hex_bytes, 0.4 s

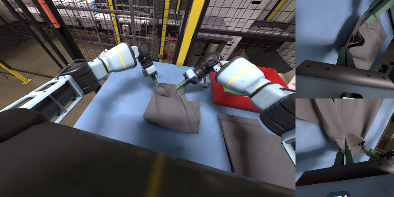R 183 441 397, -62 79 -4, -73 -59 -34, 6. L 55 442 425, 43 84 -33, 19 -44 -88, 4. Base. Head 14 54. Camera 503, 0 81 58, 100 0 0

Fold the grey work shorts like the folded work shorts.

7CE7448997F088A8CCEE17FB7378AA77479D6D7FFF800800800800800
